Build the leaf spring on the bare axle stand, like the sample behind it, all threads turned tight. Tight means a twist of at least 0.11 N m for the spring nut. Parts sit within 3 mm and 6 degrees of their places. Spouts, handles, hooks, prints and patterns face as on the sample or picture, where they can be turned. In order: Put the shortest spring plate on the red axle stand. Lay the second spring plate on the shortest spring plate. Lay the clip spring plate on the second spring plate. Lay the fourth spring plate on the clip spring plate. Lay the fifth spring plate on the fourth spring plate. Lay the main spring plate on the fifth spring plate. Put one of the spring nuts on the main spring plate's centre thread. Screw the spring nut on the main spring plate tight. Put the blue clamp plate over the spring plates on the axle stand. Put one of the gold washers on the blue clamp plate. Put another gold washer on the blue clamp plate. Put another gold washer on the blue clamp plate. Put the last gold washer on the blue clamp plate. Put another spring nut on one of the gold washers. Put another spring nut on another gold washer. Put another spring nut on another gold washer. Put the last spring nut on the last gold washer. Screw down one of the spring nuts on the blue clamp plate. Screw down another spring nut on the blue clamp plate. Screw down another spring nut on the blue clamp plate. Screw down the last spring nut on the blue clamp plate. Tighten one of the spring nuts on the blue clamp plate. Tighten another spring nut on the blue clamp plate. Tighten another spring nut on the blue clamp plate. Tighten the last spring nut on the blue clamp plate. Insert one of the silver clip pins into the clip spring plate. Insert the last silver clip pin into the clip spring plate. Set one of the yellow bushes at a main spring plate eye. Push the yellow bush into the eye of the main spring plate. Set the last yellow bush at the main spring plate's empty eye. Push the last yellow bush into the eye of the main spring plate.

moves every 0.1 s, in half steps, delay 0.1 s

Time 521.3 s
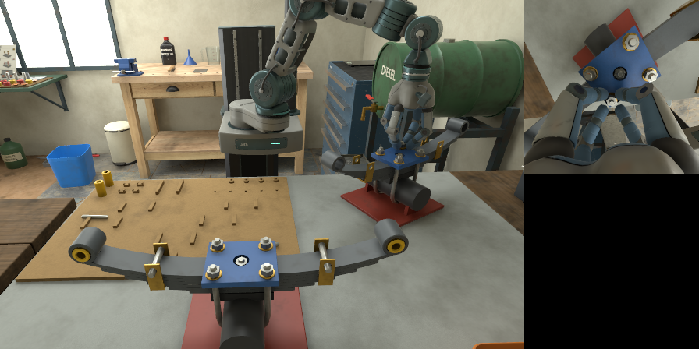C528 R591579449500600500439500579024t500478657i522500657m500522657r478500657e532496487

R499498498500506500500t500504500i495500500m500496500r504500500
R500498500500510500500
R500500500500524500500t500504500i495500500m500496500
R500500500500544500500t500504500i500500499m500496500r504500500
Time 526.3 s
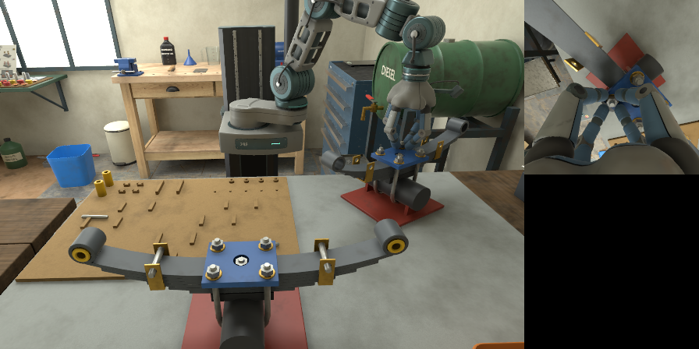C528 R591579448500600500423500436023t500479657i521500657m500521657r480500657e543496500

R499500498500398500500r499500500
R499500498502398499500r499500500
R500500500502398499500m500501501
R500500500500398500500t500500501e497500495
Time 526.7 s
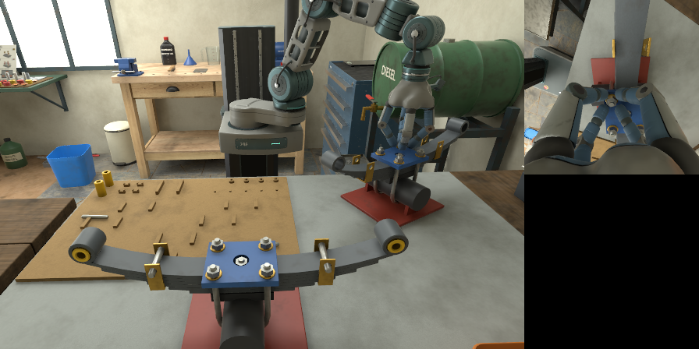C528 R591579448500600500479500402024t500478657i522500657m500521657r479500657e542495498

R500500500500398500500
R501498502500400500500
R497498499500400500500
R497500499500398500500
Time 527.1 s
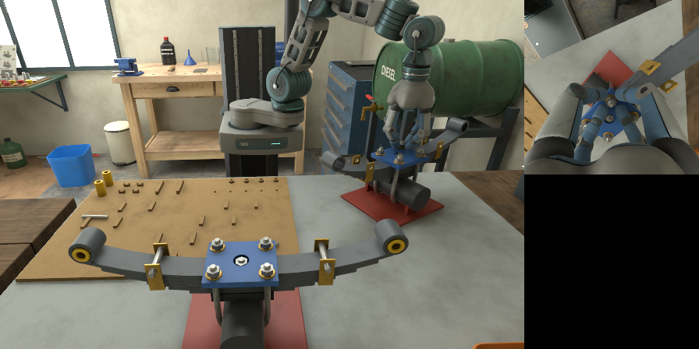C528 R591579448500600500551500414025t500478658i522500657m500522658r479500657e540495497

R500500500500398500500
R500500500500398500500
R500500500499398498500
R500500500499400498500
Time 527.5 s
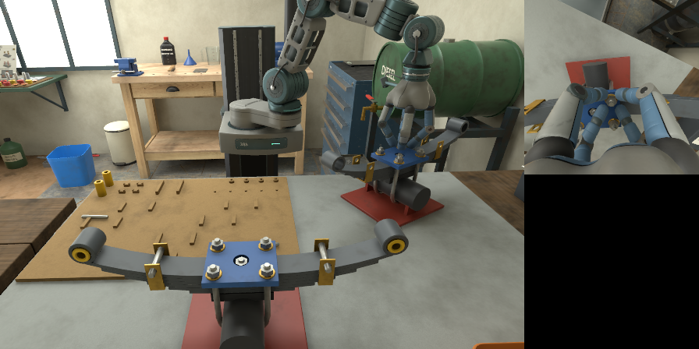C528 R591579448500600500596500473025t500478658i522500657m500522658r479500657e538495494

R500498500500406500500
R500500500500440500500
R500500500500478500500
hold
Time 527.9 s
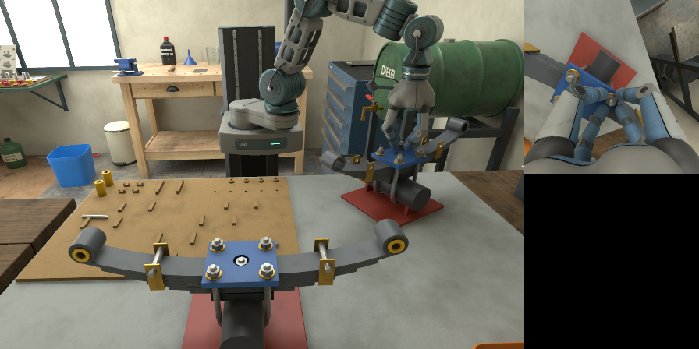C528 R591579448500600500594500535025t500478658i522500657m500522658r479500657e536495492

hold
R500500500500506500500t500506500i495500500m500494500r504500501
R500500500500512500500
R500500500500524500500t500506499i495500500m500494499r504500500
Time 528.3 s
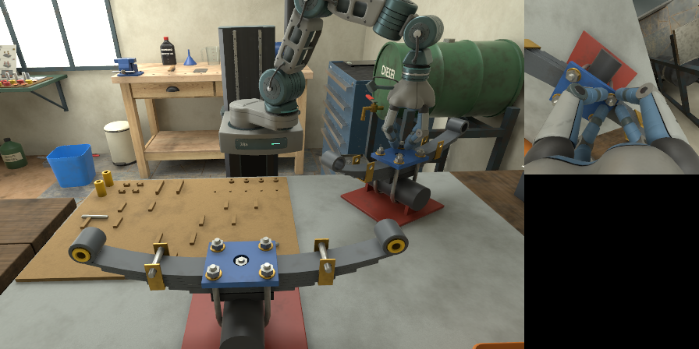C528 R591579448500600500594500535023t500479658i521500657m500522658r479500657e536495492

R500500500500542500500t500502499m500497499r503500500
R500500500500570500500t500505497i496500497m500494497r505500497e510500512
R500500500500592500500t500508495i490500494m500489494r510500494
R501500502500602500500t500511495i486500492m500485492r514500492
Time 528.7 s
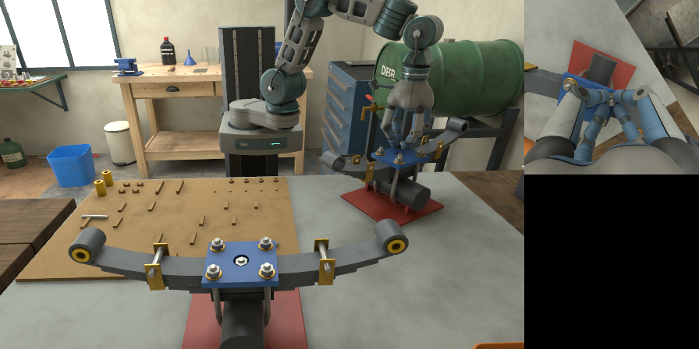C528 R590579448500600500600500503015t500483658i517500657m500517658r483500658e537495494

R500500500500604500500
R500500500500604500500t500509496
R500500500500604500500i489500494
R500500500502604499500
